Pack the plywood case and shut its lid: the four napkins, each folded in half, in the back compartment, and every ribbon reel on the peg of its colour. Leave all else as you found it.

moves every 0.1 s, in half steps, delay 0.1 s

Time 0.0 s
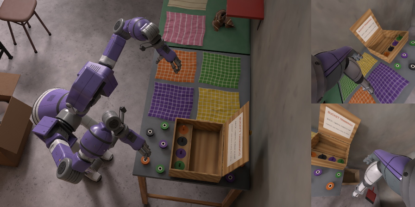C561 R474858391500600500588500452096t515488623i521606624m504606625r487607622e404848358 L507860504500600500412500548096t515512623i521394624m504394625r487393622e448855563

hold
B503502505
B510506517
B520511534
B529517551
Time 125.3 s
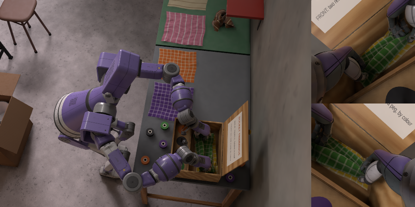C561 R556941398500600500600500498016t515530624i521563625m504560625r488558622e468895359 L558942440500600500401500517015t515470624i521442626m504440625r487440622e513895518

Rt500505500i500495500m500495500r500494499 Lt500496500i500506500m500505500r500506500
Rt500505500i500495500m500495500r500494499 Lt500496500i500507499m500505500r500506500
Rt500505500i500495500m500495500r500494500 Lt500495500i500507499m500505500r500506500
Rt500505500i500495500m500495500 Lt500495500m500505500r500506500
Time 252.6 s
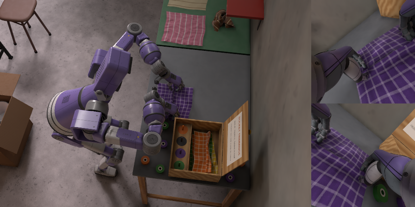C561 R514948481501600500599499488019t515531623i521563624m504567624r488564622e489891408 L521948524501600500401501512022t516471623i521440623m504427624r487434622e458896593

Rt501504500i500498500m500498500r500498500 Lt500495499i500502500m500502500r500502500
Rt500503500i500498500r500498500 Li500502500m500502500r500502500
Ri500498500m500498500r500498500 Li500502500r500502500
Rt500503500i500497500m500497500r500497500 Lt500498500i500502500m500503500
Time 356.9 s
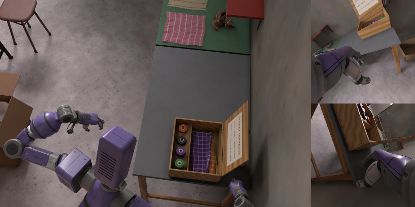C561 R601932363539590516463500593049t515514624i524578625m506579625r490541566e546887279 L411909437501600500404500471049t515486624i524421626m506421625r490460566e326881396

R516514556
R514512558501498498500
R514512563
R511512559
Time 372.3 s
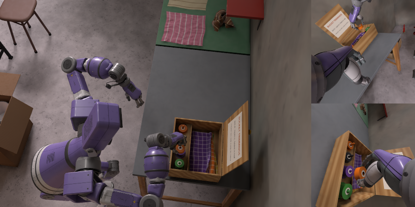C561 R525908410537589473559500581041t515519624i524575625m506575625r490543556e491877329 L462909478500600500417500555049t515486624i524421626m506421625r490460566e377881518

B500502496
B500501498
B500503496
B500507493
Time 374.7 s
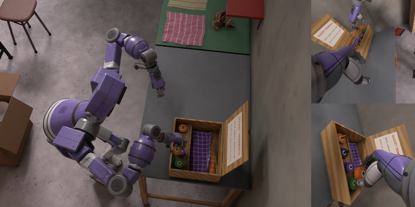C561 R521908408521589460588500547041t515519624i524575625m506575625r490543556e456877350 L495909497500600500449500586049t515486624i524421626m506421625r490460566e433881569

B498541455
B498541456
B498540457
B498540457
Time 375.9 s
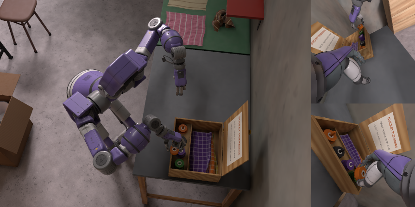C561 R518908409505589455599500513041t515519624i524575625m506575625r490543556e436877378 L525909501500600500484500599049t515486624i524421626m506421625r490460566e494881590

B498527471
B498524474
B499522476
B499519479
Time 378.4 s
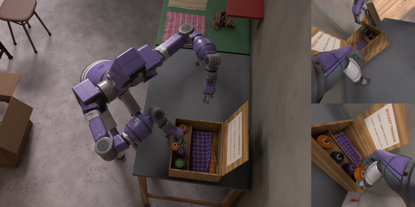C561 R519908415496589455600500492041t515518624i524574625m506575626r490543556e437876395 L567912491510599498516500599056t515489624i524417626m506418625r490460566e539883579

R515500537500508500500 L576514474497514490500
R514500544500510500500 L572516475497514488500
R515500546500510500500 L568520477497516488500
R518502549500510500500 L567524473496518487500
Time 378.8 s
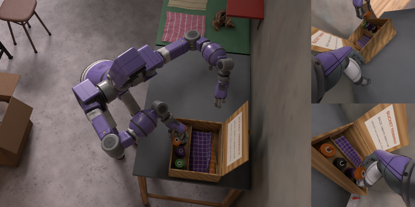C561 R522908423493589455599500486041t515518624i524574625m506575626r490543556e444875399 L584915485517598495527500596056t515489624i524417626m506418625r490460566e547886569

R519502551500512500500e547488534 L568530470496518487500
R518502549500512500500e543484536 L563532472495516489500
R517502547499512498500e540476539 L556532472495516489500
R515502546500510500500e534466540 L548530472497514488500
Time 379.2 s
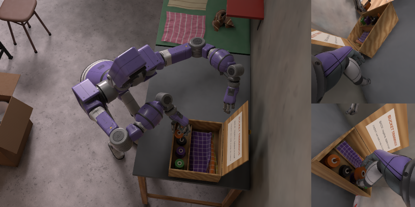C561 R525908434490589456598500478041t515518624i524574625m506575626r490543556e454872406 L599921479524597489540500592056t515489624i524417626m506418625r490460566e553889558

R514500544500510500500t500514498e528460540 L539528470497510490500e515506458
R513502538500508500500e523464537 L528526467496508493500e512504463
R513504532500508500500e518466534 L523522462496506493500
R511506526502506499500e517476531 L517524458498506494500
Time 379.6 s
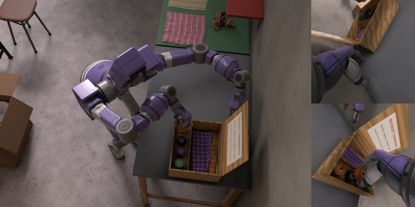C561 R528909443487589456596500471041t515518625i524574625m506575626r490543556e460865415 L608927472529595484548500588056t515489624i524417626m506418625r490460566e556891549

R508506523502506499500e516484527 L514522453499506496500
R507508519500506500500e515490523 L511522451497504497500
R507510519500506500500e516500520 L511524449497504497500
R506510515 L511522451499504496500
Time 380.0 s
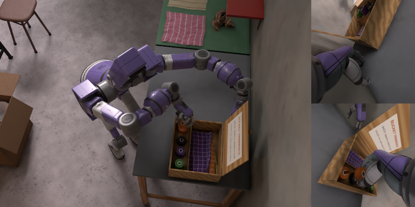C561 R530910448484589457594500466041t515518625i524574625m506575626r490543556e464861420 L611932463530593482551500586056t515489624i524417626m506418625r490460566e558894540

R505514509500502500500 L507520452499504496500
R502516506 L506516457497504497500
R501518502 L504514463
R500518500 L503510474499502498500
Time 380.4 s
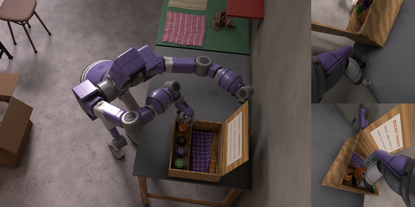C561 R531913450484589458593500464041t515518625i524574625m506575626r490543556e466862423 L613936453532592479554500584056t515489624i524417626m506418625r490460566e559896530

R500514500 L501506483
hold
R500502500 L499500498
hold
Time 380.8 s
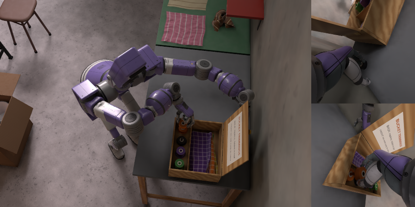C561 R531916450484589457593500464041t515518625i524574625m506575626r490543556e467864422 L613938449532592479555500584056t515489624i524417626m506418625r490460566e559896525

hold
hold
R500504500
R502510499
R502512499
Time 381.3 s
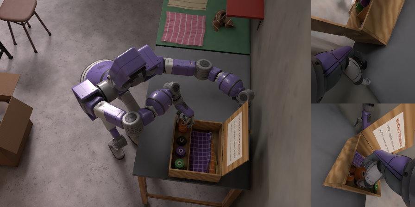C561 R531916450484589457593500464041t515518625i524574625m506575626r490543556e466864422 L613938449533592479555500584056t515489624i524417626m506418625r490460566e559896526

R502512499
R500512500
R500512500
R500512500
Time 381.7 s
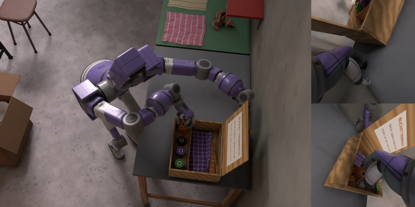C561 R531919450484589457593500464041t515518625i524574625m506575626r490543556e467866422 L613938449533592479555500584056t515489624i524417626m506418625r490460566e559896526

R500512500
R500512500
R500512500
R500512500
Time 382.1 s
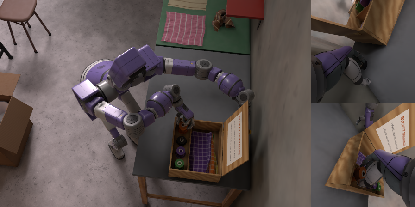C561 R531921450484589457593500464041t515518625i524574625m506575626r490543556e467867422 L613938449533592479555500584056t515489624i524417626m506418625r490460566e559896526

hold
Rt502514498
hold
hold
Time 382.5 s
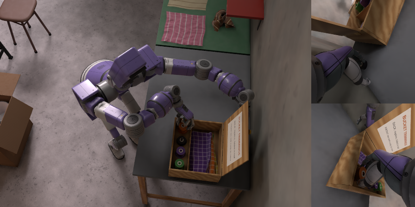C561 R531923450484589458593500464041t515518625i524574625m506575626r490543556e468868422 L613938449533592479555500584056t515489624i524417626m506418625r490460566e559896526

Rt501510498i499495499m500496499
Rt500503500i500498500m500499500
Rt500499500i500501500m500501500
Rt500499500i500501500m500502500
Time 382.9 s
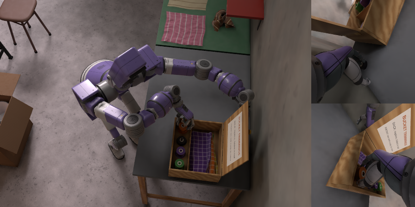C561 R531923450484589457593500464043t515517625i524575625m506575626r490543556e468868422 L613938449533592479555500584056t515489624i524417626m506418625r490460566e559896526

Rt500498500i500502500m500502500
Rt500498500i500502500m500503500
Rt500498500i500503500
Rt500498500i500502500r500499501
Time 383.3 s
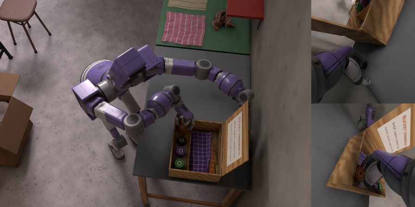C561 R531923450484589457593500464048t515515625i524577625m506578626r490543556e468868422 L613938449533592479555500584056t515489624i524417626m506418625r490460566e559896526

Rt500499500i500501500r500499505
Rr500497507
Rt500501500r500498507
Rr500499505
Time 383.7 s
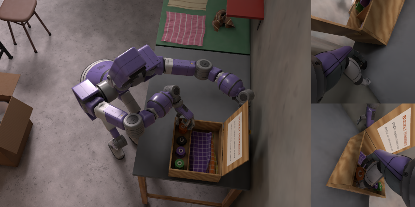C561 R531923450484589457593500464050t515514625i524579625m506579626r490541561e468868422 L613938449533592479555500584056t515489624i524417626m506418625r490460566e559896526

Rr500500503
Rr500500502
hold
L499500498
R500492500499502498500 L500500494
R498484501 L501502487
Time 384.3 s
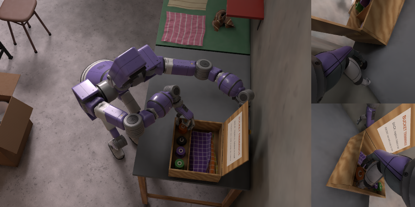C561 R531923450484589457593500464049t515515625i524579625m506579626r490540566e468868422 L613938449533592479555500584056t515489624i524417626m506418625r490460566e559896526

R498472501 L499502482
R500466500e495478504 L499502475
R500464500e492476502 L500502469
R498466499502500499500e491482498 L498504465
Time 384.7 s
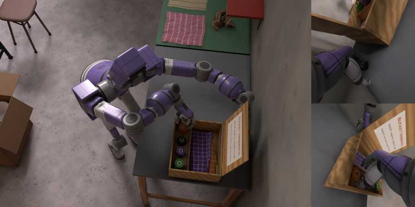C561 R531918450484589457593499464049t515515625i524579625m506579626r490540566e467865422 L613938445532592479555500584056t515489624i524417626m506418625r490460566e559896522

R493468491504498499500e484484488 L498506463
R488470480506494498500 L500506465499498498500
R483474469508490498500 L500504471
R476476461512486497500 L499506475
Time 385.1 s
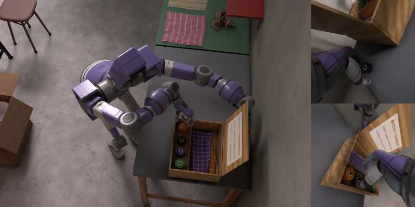C561 R530911448486590459594499465049t515515625i524579625m506579626r490540566e463861420 L613939438533592479554500584056t515489624i524417626m506418625r490460566e559896514

R474478453513484496500 L498506480
R472480452513484496500 L499508484
R469480449514484498500 L498510486
R464482446514482498500 L499512488
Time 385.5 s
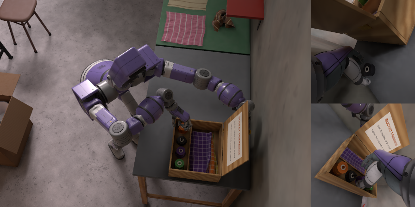C561 R525906439492594466597499476049t515515625i524579625m506579626r490540566e452863408 L613940433533592479554500584056t515489624i524417626m506418625r490460566e558897509

R458482441514480498500e414518445 L499510490
R454482434516480499500e407520450 L500506494
R449482431519478501500
R446482428519476501500
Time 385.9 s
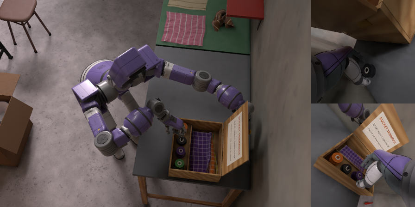C561 R517902427498597476599500490049t515515625i524579625m506579626r490540566e434867396 L613942431533592479554500584056t515489624i524417626m506418625r490460566e557897506

R444482427516476499500
R447484430516478499500
R450486433517480501500
R454488440515480502500e444516493
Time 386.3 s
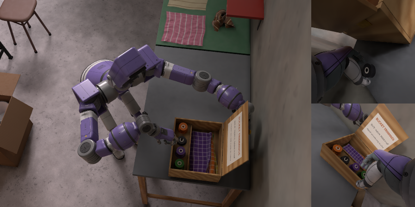C561 R506899413501599488600500507049t515515625i524579625m506579626r490540566e415874389 L613942431533592479554500584056t515489624i524417626m506418625r490460566e557897506

R458490447513482503500
R465492456511486501500
R477496469507490502500
R486496481504494501500
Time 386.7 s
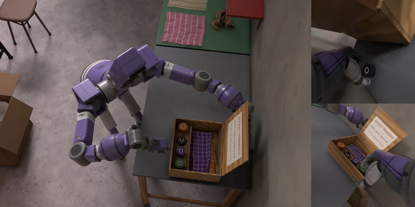C561 R497896402501600499598499519049t515515625i524579625m506579626r490540566e406878388 L613942431533592479554500584056t515489624i524417626m506418625r490460566e557897506

hold
hold
hold
L500502500
L502506499500502500500
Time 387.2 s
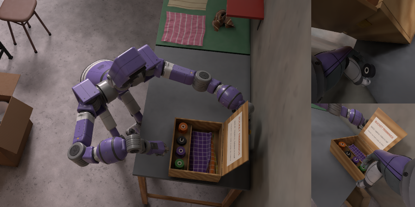C561 R495896399501600501598499522049t515515625i524579625m506579626r490540566e405878388 L613942431533592479554500584056t515489624i524417626m506418625r490460566e557897506

L501510498
R499500498 L499510498
L500512500
R500500500 L501512502
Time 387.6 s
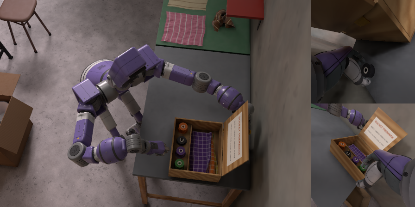C561 R495896399501600500598499522049t515515625i524579625m506579626r490540566e405878388 L613944431533592479555500584056t515489624i524417626m506418625r490460566e556898505

L500512500
L500508500
L500504500
hold
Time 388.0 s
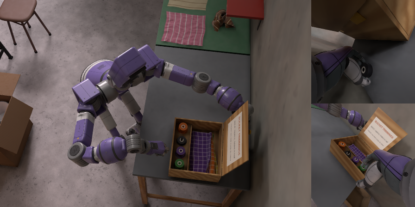C561 R495896399501600500598499522049t515515625i524579625m506579626r490540566e405878388 L613946431533592479555500584056t515489624i524417626m506418625r490460566e556899505

hold
Lt500496500i500503500m500503500
Lt500494500i500505500m500505500
hold
Lt500495500i500505500m500505500
Lt500496500i500505500m500505500
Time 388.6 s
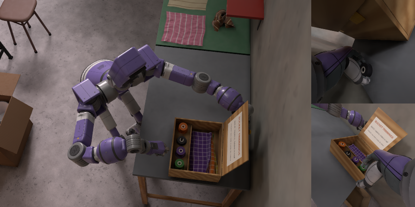C561 R495896399501600500598499522049t515515625i524579625m506579626r490540566e405878388 L613946431533592479555500584048t515484624i524421626m506422625r490460566e556899505

Li500505500m500505500
Lt500501500i499500500m500505500
Lt500497500i499502500m500501500
Lt501490498i499504499m500502499r500500498
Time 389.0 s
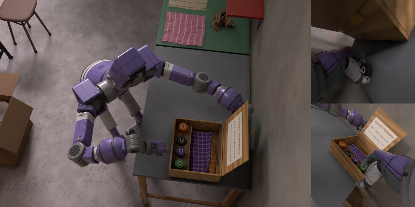C561 R495896399501600500598499522049t515515625i524579625m506579626r490540566e405878388 L613946431533592479555500584043t515484625i524425626m506426626r490460566e556899505

Lt501484497i500507498m500504498r500500497
Lm500505498
Lt501486498i499509499m500507499r500500497
Lm500507499r500500497
hold
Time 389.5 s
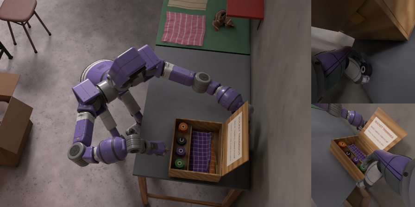C561 R495896399501600500598499522049t515515625i524579625m506579626r490540566e405878388 L613946431533592479555500584041t515481624i524425625m506426625r490460563e556899505

Lr500500497
hold
hold
L500498500t501485497m500506498r500499498
L501494502501500502500
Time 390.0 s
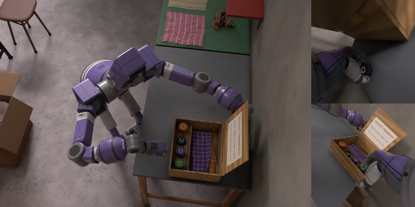C561 R495896399501600500598499522049t515515625i524579625m506579626r490540566e405878388 L613946431533592479555500584040t515482624i523426626m506427625r490459559e556899505

L501488504
L502484506r500499498
L502482520
L503480539
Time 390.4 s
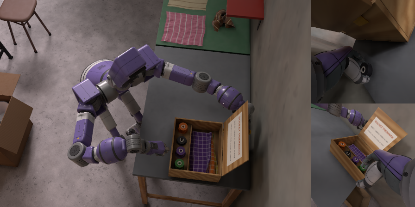C561 R495896399501600500598499522049t515515625i524579625m506579626r490540566e405878388 L613944432532592479555500584040t515481624i523425626m506426625r490458556e556898505

L505478563
L505476577e512492586
L506474586
L501472585
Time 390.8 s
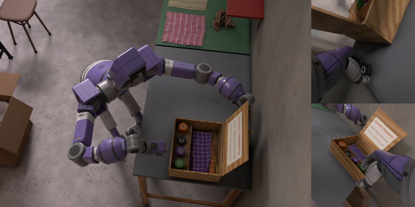C561 R495896399501600501598499522049t515515625i524579625m506579626r490540566e405878388 L614939446533592479554500584040t515481624i523425626m506426625r490458556e559897519

L494472583500498500500
L487468580500494500500
L479466579501490502500
L469462575501486502500
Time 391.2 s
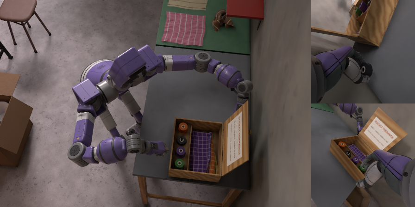C561 R495896399501600501598499522049t515515625i524579625m506579626r490540566e405878388 L612933463534592480552500585040t515481624i523425626m506426625r490458556e559895538

L459462561501482502500
L452460543498480501500
L443458525498480501500
L432456511501478502500
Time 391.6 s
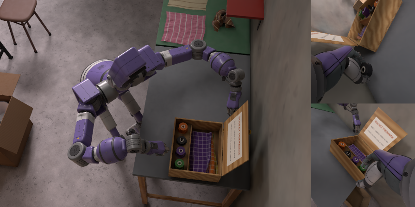C561 R495896399501600501598499522049t515515625i524579625m506579626r490540566e405878388 L603924475536592484540500592040t515481624i523425626m506426625r490458556e553891557

L421454501501474502500
L416454499501472502500
L416460497500472500500
L419470494500474500500
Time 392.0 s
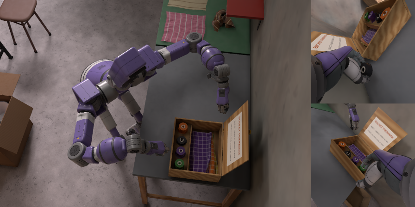C561 R495896399501600501598499522049t515515625i524579625m506579626r490540566e405878388 L587915476538592492522500598040t515481624i523425626m506426625r490458556e548887567

L425482486501474502500
L429490478499474502500
L430494466499474502500
L431494455501474502500
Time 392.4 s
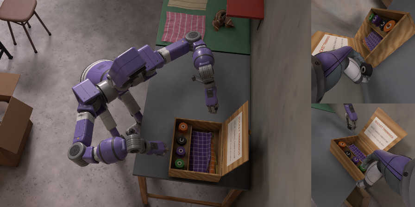C561 R495896399501600500598499522049t515515625i524579625m506579626r490540566e405878388 L571911472539592499503500600040t515481624i523425626m506426625r490458556e547886568

L432494444501474502500e542506422
L433494438500474500500
L434494436500476500500
L435498431501476502500
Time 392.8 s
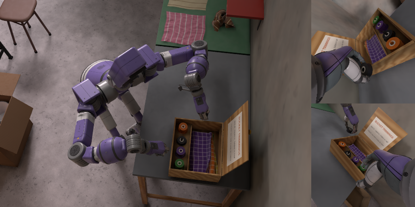C561 R495896399501600500598499522049t515515625i524579625m506579626r490540566e405878388 L557910461539592506484500599040t515481624i523425626m506426625r490458556e555887553

L439496430500476500500
L441496431500478500500
L447498438500480500500
L450500441500480500500e491480396
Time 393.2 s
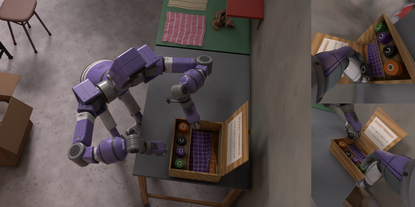C561 R495896399501600500598499522049t515515625i524579625m506579626r490540566e405878388 L545909447537592512468500595040t515481624i523425626m506426625r490458556e560888526

L456498448500482500500e487464416
L461498459500484500500e483460432
L468502468500486500500e483464447
L471504473498488501500e484468459
